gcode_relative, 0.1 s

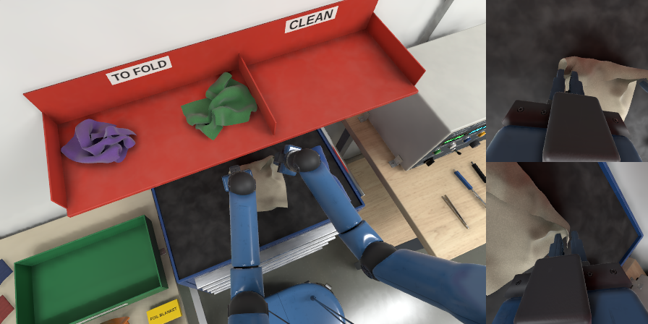R 641 -119 46, 52 7 -85, 74 -54 41, 18. L 638 51 40, 50 -5 -87, -10 -99 1, 13. Base. Camera 238 157 991, 42 -14 -90, -37 -93 -2

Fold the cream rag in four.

T1 G91 G1 X0.0 Y0.0 Z0.0 A0.0 B0.0 C0.0 S25.6
T2 G91 G1 X0.0 Y0.0 Z0.0 A0.0 B0.0 C0.0 S26.2
